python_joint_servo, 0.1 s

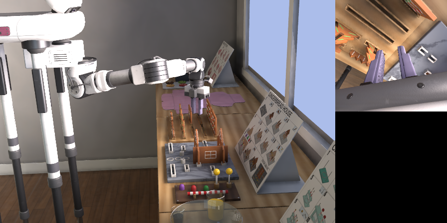R joints 33 103 -95 100 -78 83 13, 731 148 937, 0 -1 -100, 80 -60 0, 25. Torso joints 641. Base. Camera 589 -1731 1529, 0 95 -30, 100 -1 -4
arm.servo_j([0.580, 1.797, -1.663, 1.752, -1.362, 1.447, 0.224])
arm.gripper.move(0.025)
torso.move(0.641)
base.move(0.000, 0.000, 0.000)

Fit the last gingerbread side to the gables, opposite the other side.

arm.servo_j([0.460, 1.783, -1.661, 1.702, -1.368, 1.453, 0.140])
